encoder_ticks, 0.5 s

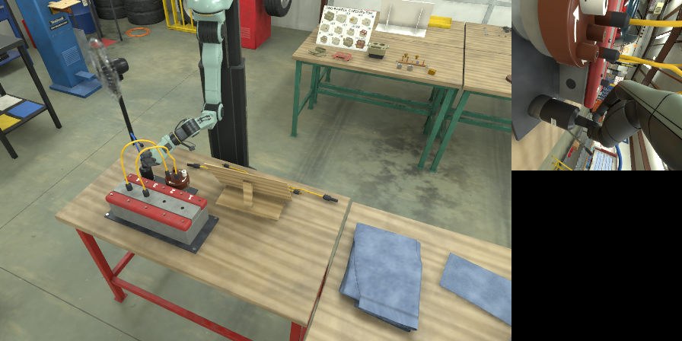R joints 6 8 108 -51 -69 -25, 593 -253 154, -12 -88 -45, 99 -13 -1, 5, tips 20 38 148, 22 71 149, 8 54 75, -14 51 67. Torso joints 669. Base. Camera 1748 382 1186, -73 -8 -67, -9 100 -2
2115,2143,3278,1468,1261,1764,5,20,38,148,22,71,149,8,54,75,-14,51,67,669,0,0,2048

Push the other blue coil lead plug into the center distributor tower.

2095,2122,3451,1583,1127,1602,18,20,30,149,21,81,150,8,52,87,-14,48,78,669,0,0,2048
